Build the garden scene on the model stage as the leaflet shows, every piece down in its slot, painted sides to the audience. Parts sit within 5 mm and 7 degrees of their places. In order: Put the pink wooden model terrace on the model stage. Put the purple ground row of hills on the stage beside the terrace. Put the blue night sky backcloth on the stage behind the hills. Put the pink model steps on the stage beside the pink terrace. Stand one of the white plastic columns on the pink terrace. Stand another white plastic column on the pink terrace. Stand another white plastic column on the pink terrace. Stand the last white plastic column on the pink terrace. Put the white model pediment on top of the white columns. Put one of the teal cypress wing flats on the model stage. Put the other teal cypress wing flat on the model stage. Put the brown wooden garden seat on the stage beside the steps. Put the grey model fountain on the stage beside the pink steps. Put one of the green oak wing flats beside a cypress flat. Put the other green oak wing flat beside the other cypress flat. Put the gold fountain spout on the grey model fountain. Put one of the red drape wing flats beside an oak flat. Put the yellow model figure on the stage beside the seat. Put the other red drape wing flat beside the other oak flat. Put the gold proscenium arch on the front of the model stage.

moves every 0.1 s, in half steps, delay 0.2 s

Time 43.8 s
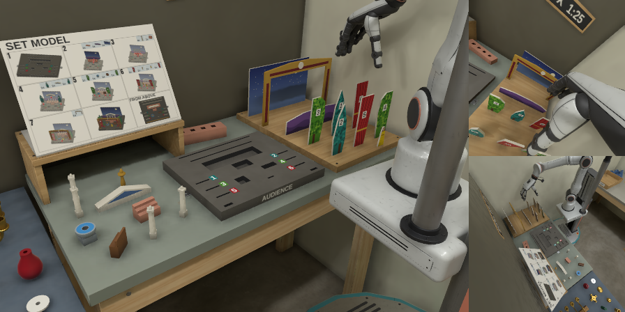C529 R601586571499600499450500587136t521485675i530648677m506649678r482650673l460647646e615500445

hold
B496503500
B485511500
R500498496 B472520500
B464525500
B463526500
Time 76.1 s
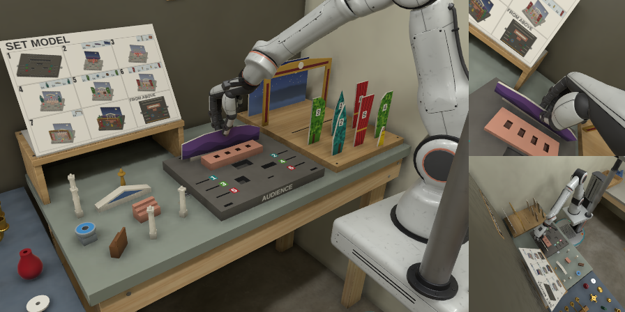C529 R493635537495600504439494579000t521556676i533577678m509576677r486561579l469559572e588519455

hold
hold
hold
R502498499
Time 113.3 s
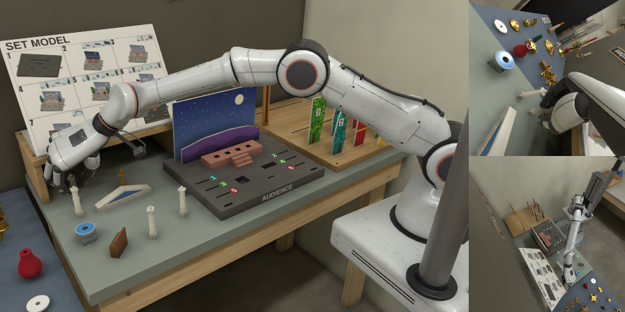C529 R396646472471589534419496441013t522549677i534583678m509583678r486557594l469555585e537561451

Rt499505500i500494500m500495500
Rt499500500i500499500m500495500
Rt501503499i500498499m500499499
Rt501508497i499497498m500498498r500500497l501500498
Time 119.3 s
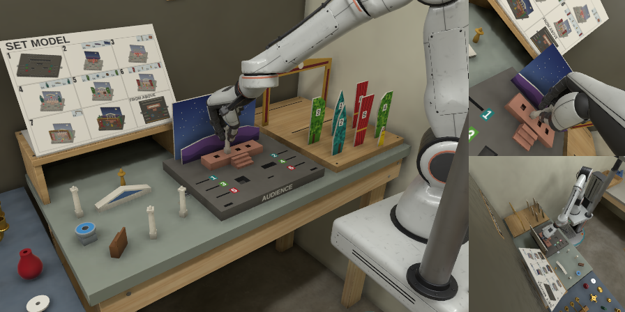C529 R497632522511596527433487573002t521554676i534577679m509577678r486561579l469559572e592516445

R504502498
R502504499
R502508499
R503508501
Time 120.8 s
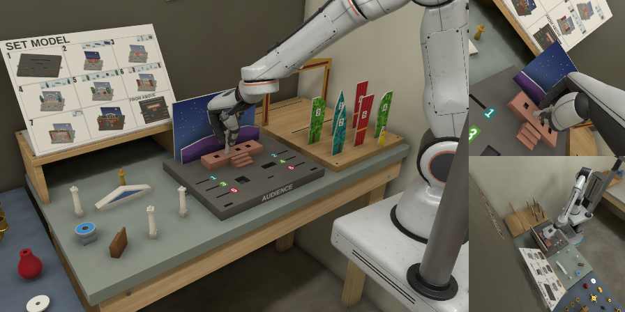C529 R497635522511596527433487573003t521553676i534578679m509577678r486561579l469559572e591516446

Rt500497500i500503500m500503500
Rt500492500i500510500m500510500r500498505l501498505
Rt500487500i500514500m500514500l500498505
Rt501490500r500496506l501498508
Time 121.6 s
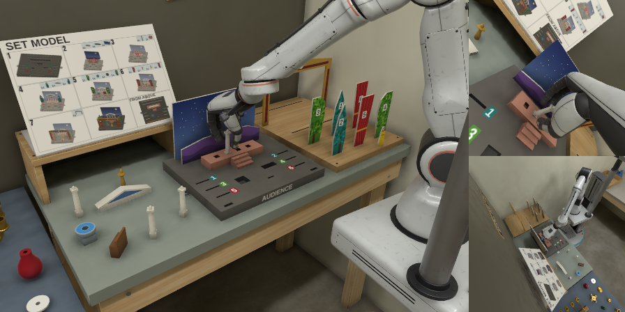C529 R497636522511596527433487573034t521539676i534594679m509594678r486557590l469556582e591516446

Rr500500503
Rl501499502
R503496501
hold
hold
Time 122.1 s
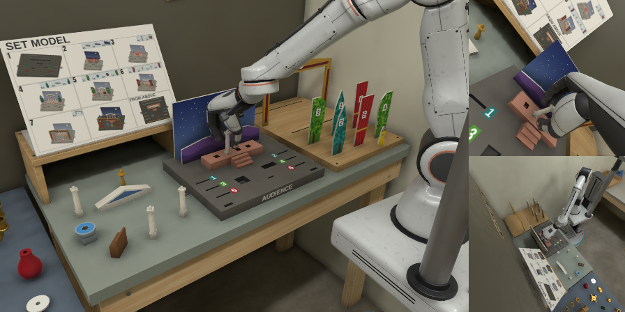C529 R497636522511596527433487573035t521538676i534594679m509594678r486557594l470555584e591516446

R502484499
R502460499
R497430495501502502500
R492406484499506503500
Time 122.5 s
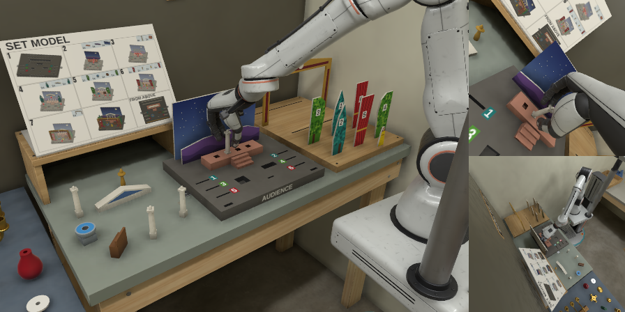C529 R497632522511596527433487573035t521538676i534594679m509594678r486557594l470555584e593516445

R479416454496516506500
R461452419492530511500
R450486396491540513500
R445498391492542515500
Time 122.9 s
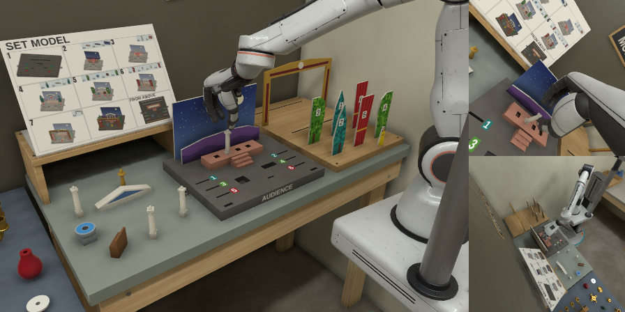C529 R492616512508597523444486581035t521538676i534594679m509594678r486557594l470555584e597514440

R445500391492542515500
R447500390490542516500
R449500389490540516500
R449500389490540516500
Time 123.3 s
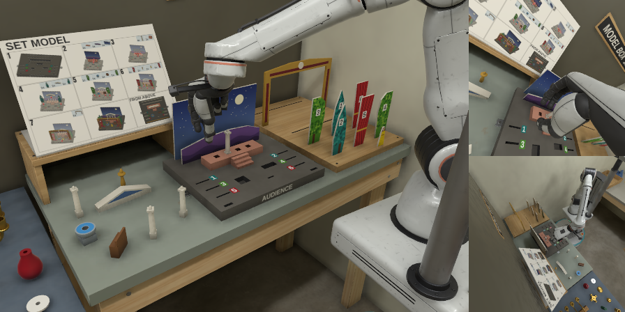C529 R479616488502599516474485595035t521538676i534595679m509594678r486557594l470555584e586517437

R447500390490542516500
R447502390490542516500
R446502388490540516500
R446502388488540517500
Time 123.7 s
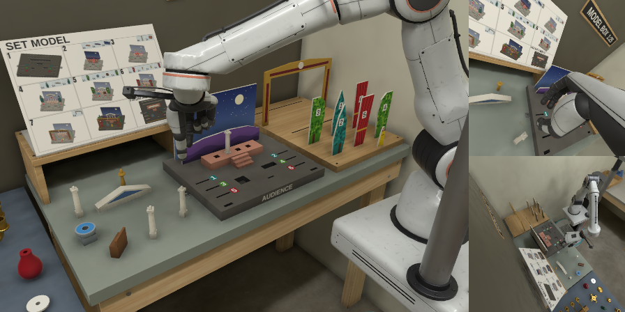C529 R467616464493599511507489599035t521538676i534595679m509594678r486557594l470555584e572523431

R451520399490538516500
R459550411491534513500
R472570436494524510500
R486568469496510504500
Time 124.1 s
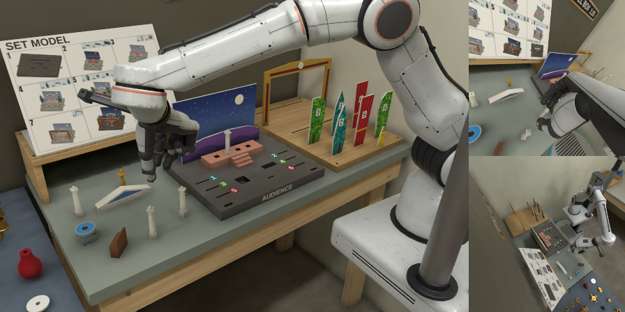C529 R456620442485598509535497594035t522538676i534594679m509594678r486557594l470555584e557534423

R496548493496502502500
R501522502
R503504501
hold
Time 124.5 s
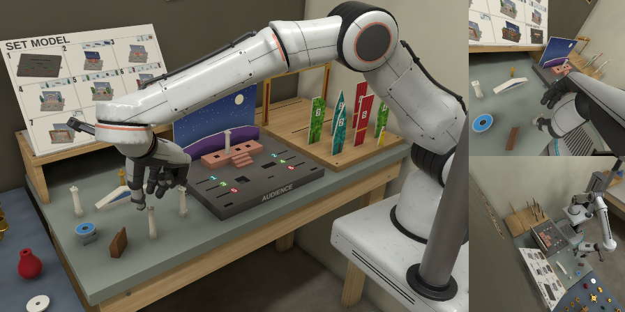C529 R453631438483598508540499592035t522538676i534594679m509594678r486557594l470555584e553538421

hold
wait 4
R503520501
R503542501
R504558500
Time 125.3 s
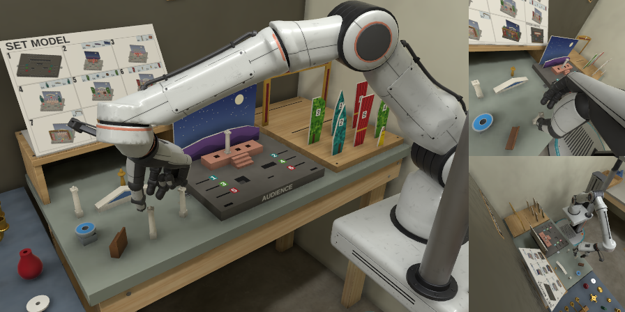C529 R453631438483598508540500592035t522538676i534594679m509594678r486557594l470555584e552538421

R504556500
R503546501
R503532501
R503514501
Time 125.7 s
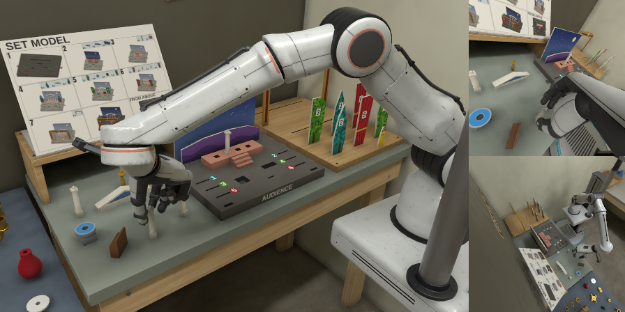C529 R454643438483598508540500592035t522538676i534594679m509594678r486557594l470555584e549542420

R503504501
hold
hold
hold
Rt500504500i500493499m500495500
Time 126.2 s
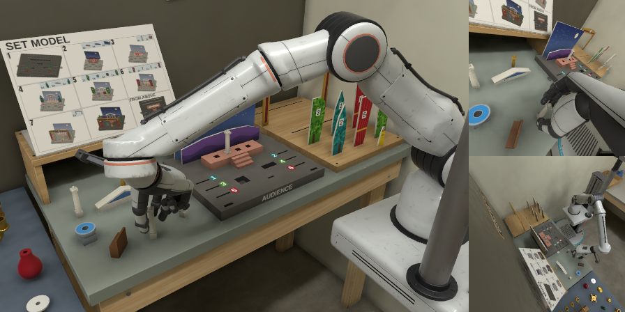C529 R454647438483598508540500592035t522538676i534594679m509594678r486557594l470555584e549542420

hold
Rt500504500i499494500m500495500
Rt500504500i499496500m500495500
Ri500495500m500495500
Rt500504500i500495500m500495500
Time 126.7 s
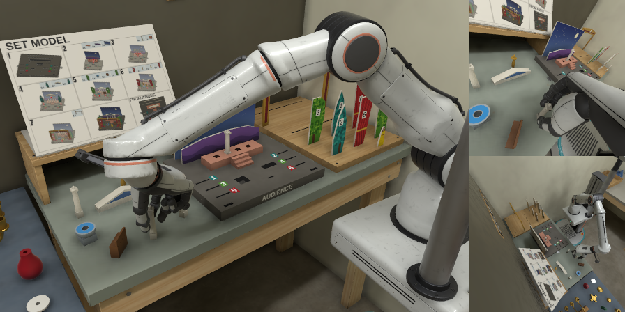C529 R454647438483598508540500592023t522543676i533587678m509588678r486557594l470555584e549542420

Rt499504500i500495500m500495500
Rt499504500i500495500m500495500
Rt500504500i500495500m500495500
Rt500504500i500495500m500495500
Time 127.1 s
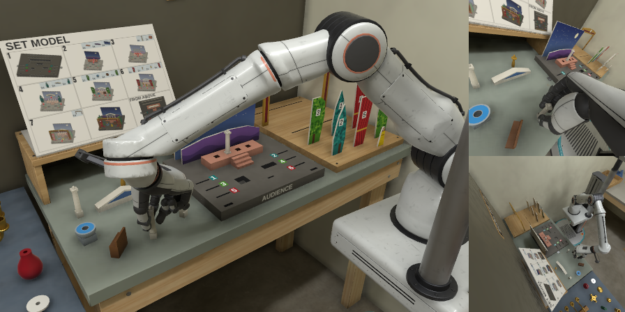C529 R454647438483598508540500592011t521548676i534580678m509581678r486557594l470555584e549542420

Rt500504500i500495500m500495500
Rt500499500i500496500m500495500
Rt500503499i499498499m500499499r500500499
Rt501508497i499498498m500499498r500501496l500501497
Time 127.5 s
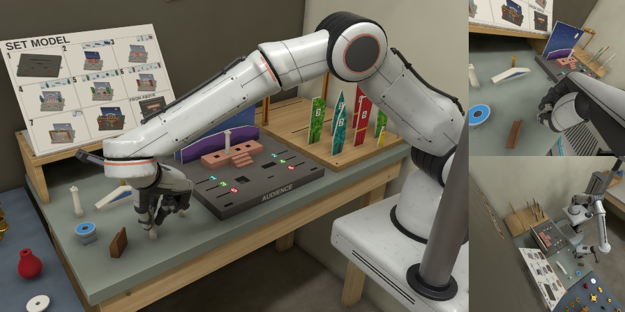C529 R454647438483598508540500592004t521550677i534575679m509576679r486557594l470555584e549542420

Rt501512496i499498498m500498497r500500496l501500496
Rt501510497i499496498r500500496l501501496
R503482501m500496498r499500496l501501496
R503452501r499500496
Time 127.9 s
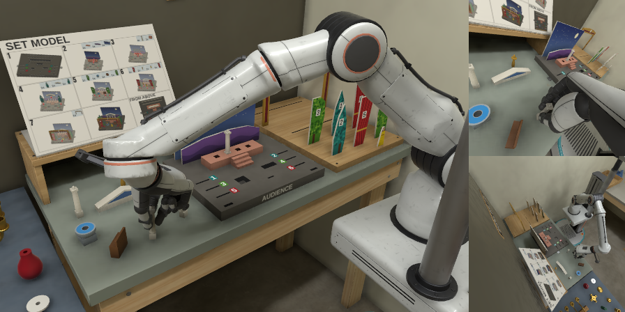C529 R454647438483598508540500592002t522553676i534576678m509577677r486557590l470556581e549542420

R504418503r500501496l500501497
R505392506500498500500m499495498r500501496l500501497
R514388524500496500500
R527400549500492500500r500501496l500501497
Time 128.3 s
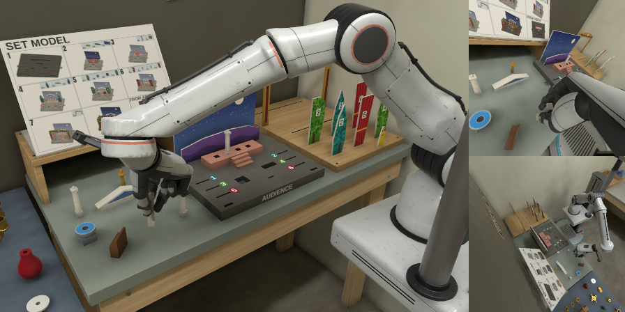C529 R454631439483598507539500592002t522553676i534576678m509577677r486558584l470558576e554537421

R543428577500488500500
R553456596502486499500
R559478604501484497500t500507498r499502498l500501498
R560488606501484497500
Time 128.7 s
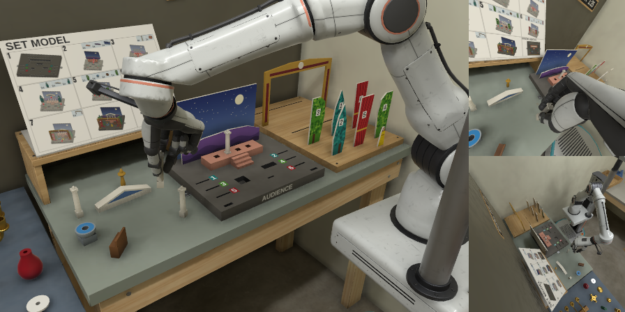C529 R463615454482598506531500595002t522553676i534576678m508577677r486559581l469559573e568525428

R562490605502484499500
R562490605502484499500
R561490608502484499500
R562490610502484499500
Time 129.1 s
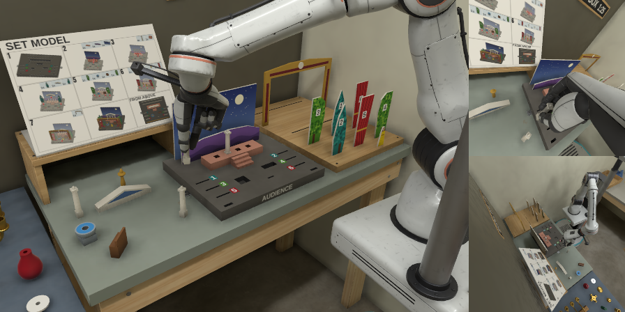C529 R476613476482598503518501598002t522553676i534576678m508577677r486560579l469560572e584518435

R562490610502484499500
R562488610502484499500
R560490606502484499500
R561490608503484501500
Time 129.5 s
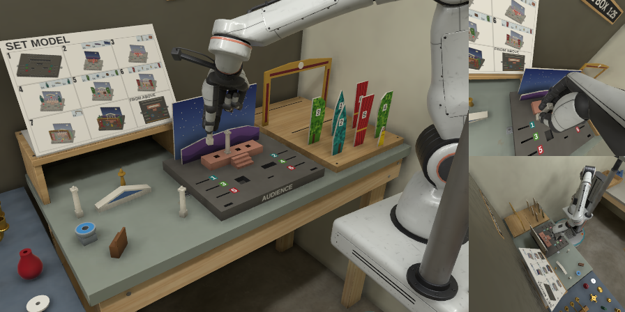C529 R489611500483599500505501600002t522553676i534576678m508577677r486560579l469560572e597514439

R559506604503486501500
R556532597503488501500
R543560577502490499500
R528582546502494499500
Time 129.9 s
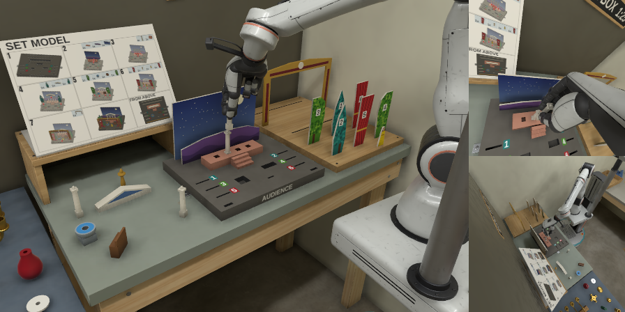C529 R502613521483599497493501600002t522553676i534576678m508577677r486560579l469560572e603513441

R514582520
R504564504503500501500
R502538499
hold
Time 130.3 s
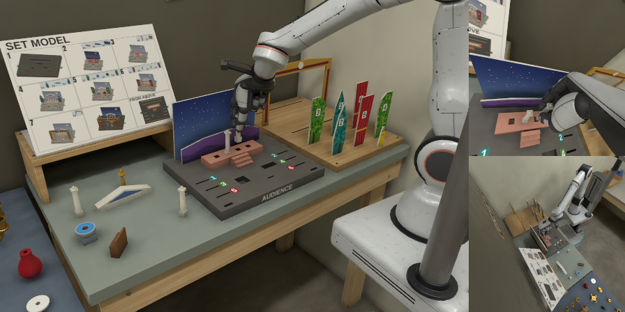C529 R506629528484599497489501599002t521553676i534576678m508577677r486560579l469560572e597515445

R502500499
hold
hold
hold
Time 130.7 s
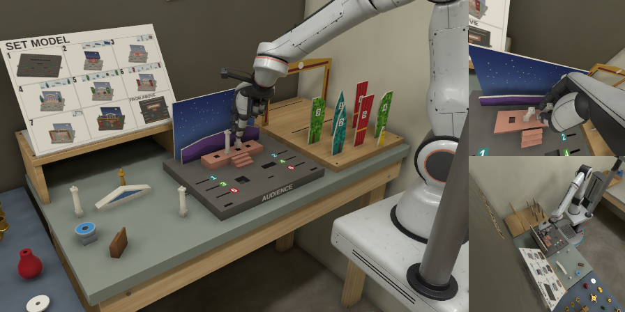C529 R506631528484599498489501599002t521553676i534576678m508577677r486560579l469560572e597515446

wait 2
R502500499502500499500
R502500499504500500500
R501502497504500500500
R501502497504500498500
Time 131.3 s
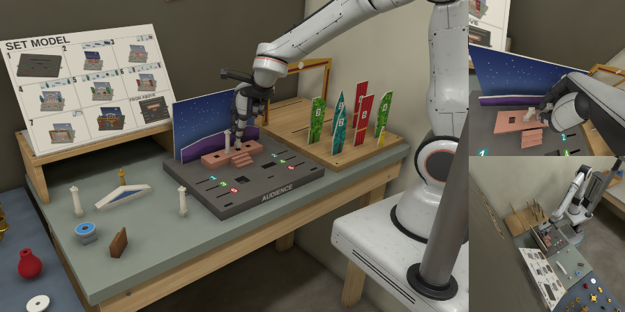C529 R505632528484599499489499599002t521553676i534576678m508577677r486560579l469560572e596515446

R502502499505500497500
R502502499505500497500
R501502497505502497500
R501502497
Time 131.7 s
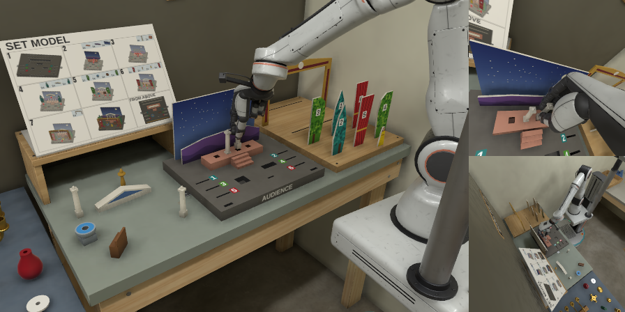C529 R505632528486599503489496599002t521553676i534576678m508577677r486560579l469560572e596515446

R502502499504500498500
R503502501
R502504499
hold
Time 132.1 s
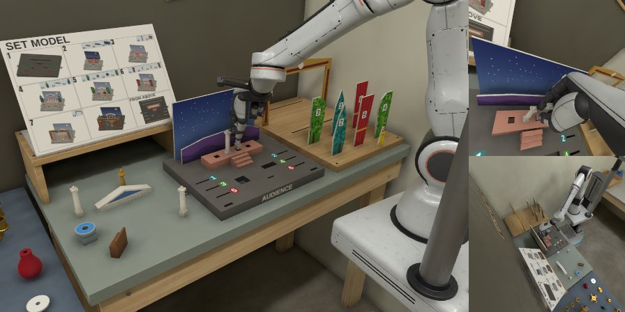C529 R505633528487599506490493599002t521553676i534576678m508577677r486560579l469560572e595515446

R504502498
hold
R503502501
R503502501t499507498r500501500
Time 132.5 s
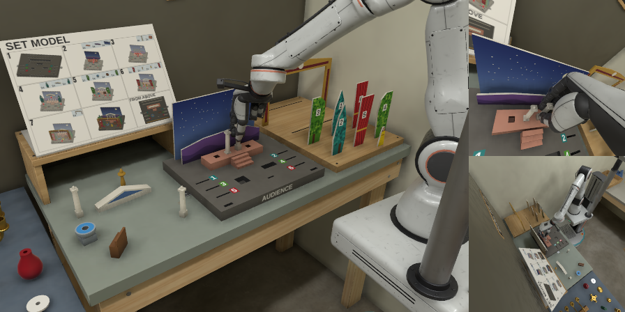C529 R505634528487599506490493599002t521553676i534576678m508577677r486560579l469560572e594515446

R502504499
R502504499
R502506499
R503506501
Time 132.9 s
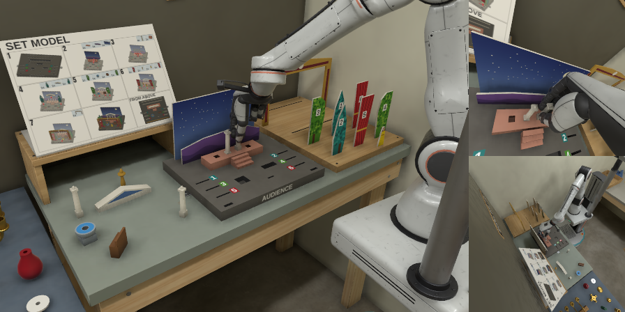C529 R505635528487599505490493599002t521553676i534575677m508577677r486561579l469560572e594516446

R502508499
R502508499
R502506499
hold
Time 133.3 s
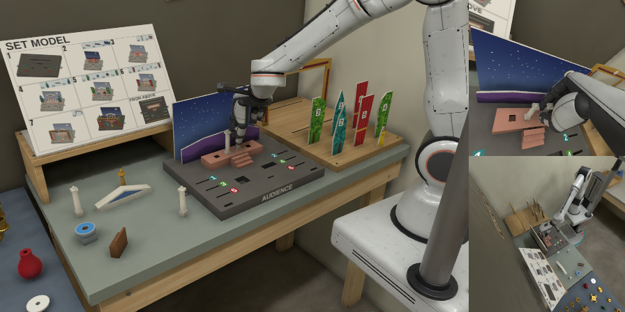C529 R505637528487599506490493599002t521553676i534575677m508577677r486561579l469560572e593516447

R502498499
hold
hold
hold
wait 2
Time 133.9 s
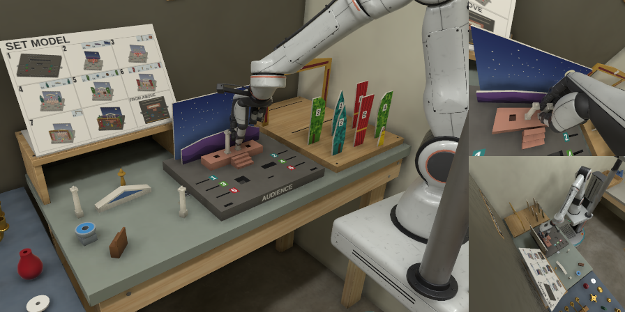C529 R505637528487599506490493599002t521553676i534575677m508577677r486561579l469560572e593516447

Ri499496499
Rt500503499i500498499m500498499
Rt500499500i500501500m500501500
hold
Rt500498500i500502500m500502500
Rt500498500i500502500m500502500
Rt500497500i500504500m500504500
Rt500491500i500512500m500512500r500497504l500499502
Rt500488500i500515500m500514500r500497509l501497508
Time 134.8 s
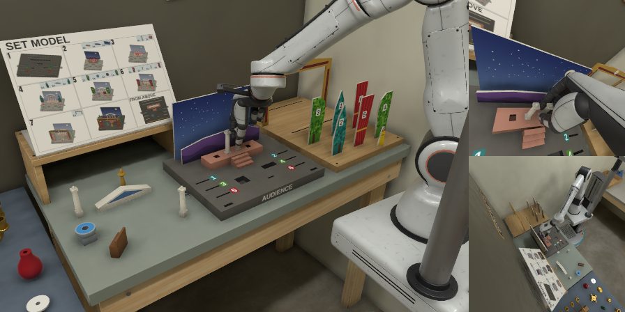C529 R505637528487599506490493599007t521550676i534578678m508580677r486561579l469560572e593516447

Rt500491501r500500507l501498505
Rr500499504l501498508
Rr500500503l501499506
Rl501499505
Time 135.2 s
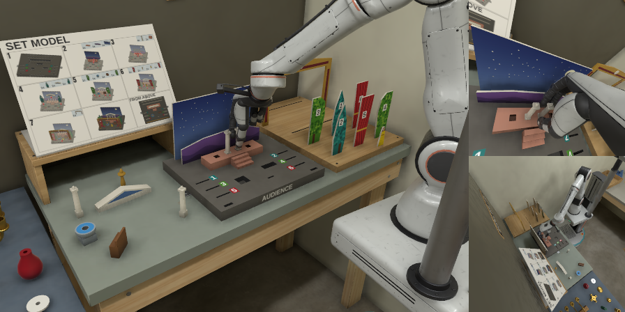C529 R505637528487599506490493599033t521539676i534593678m508594677r486559587l469557578e593516447

Rr500500503
Rr500500503
Rl500500501
Rr500499502
hold
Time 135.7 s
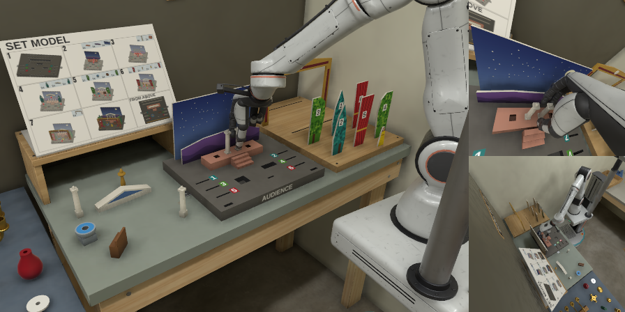C529 R505637528487599506490493599034t521538677i534594678m508594677r486558593l469556585e593516447

R503496501
R503480501
R502458499
R500428496
R497404490500498500500
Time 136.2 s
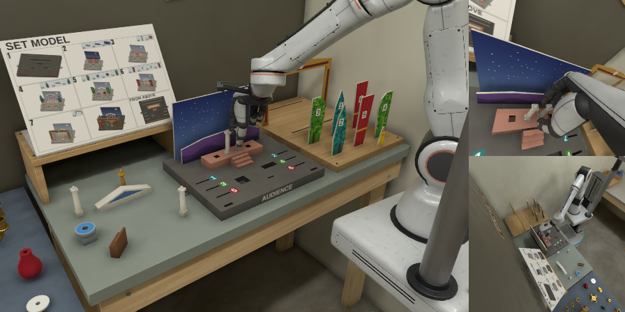C529 R505633528487599506490493599034t521538677i534594678m508594677r486557593l469556585e595515446

R484412463498492501500
R464448424496484502500
R451480399496480502500
R448494392496478500500
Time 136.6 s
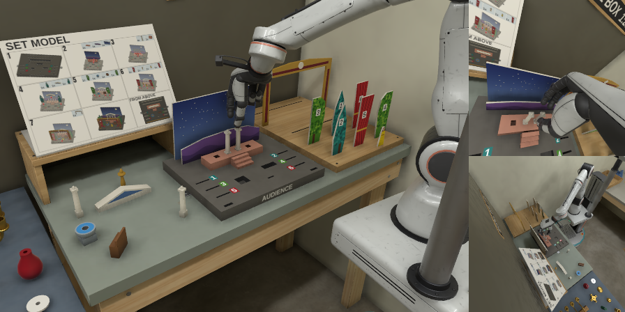C529 R501617519486599504484494599034t521538677i534594678m508594677r486557593l469556585e603513440

R448498392494476501500
R447500390495476503500
R447500390493476504500
R447500390493476504500
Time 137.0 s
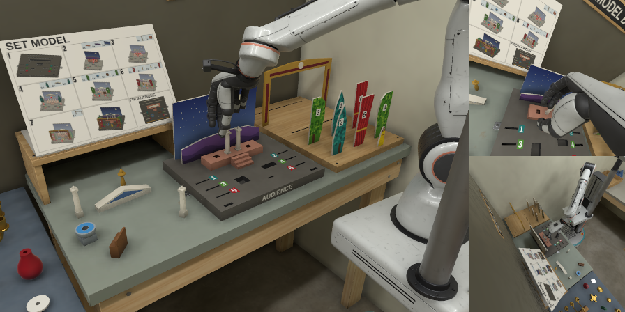C529 R489616496485599500469495595034t521538677i534594678m508594677r486557593l469556585e604513437

R449500394494478501500
R448502392492478502500
R452522401493478504500
R460552417495482503500
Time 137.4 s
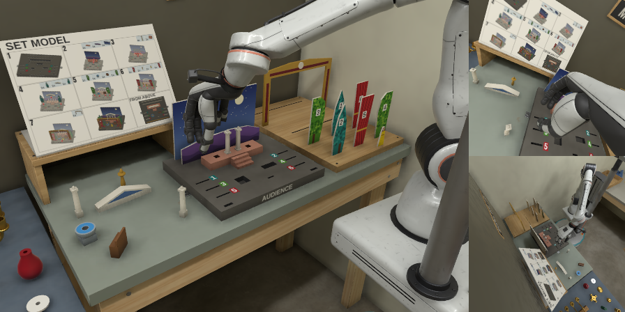C529 R476616473485599494454498589034t521538677i534594678m508594677r486557593l469556585e600514436

R474570444495488503500
R489564474496494502500
R500542491
R504518498
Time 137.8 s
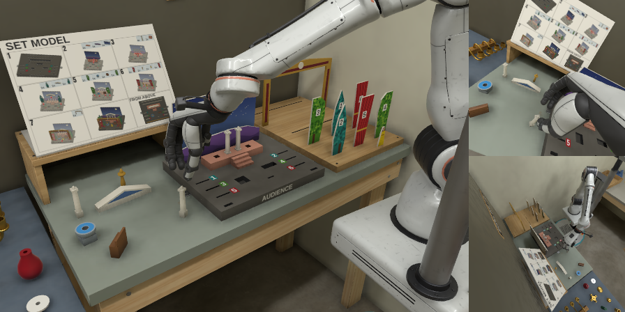C529 R470628460485598490446500584034t521538677i534594678m508594677r486557593l469556585e592515435

hold
hold
hold
hold
